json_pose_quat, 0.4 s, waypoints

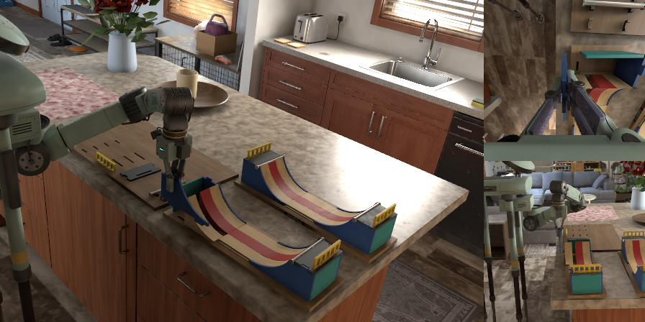R 413 -461 142, 0 -1 -100, 100 4 0, 5. Base. Camera -341 -1360 837, 67 58 -46, 69 -71 10
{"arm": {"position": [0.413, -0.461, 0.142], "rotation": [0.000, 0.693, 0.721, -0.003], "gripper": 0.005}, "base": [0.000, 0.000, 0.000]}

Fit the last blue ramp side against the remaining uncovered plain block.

{"arm": {"position": [0.414, -0.461, 0.108], "rotation": [-0.001, 0.692, 0.722, -0.005], "gripper": 0.000}}
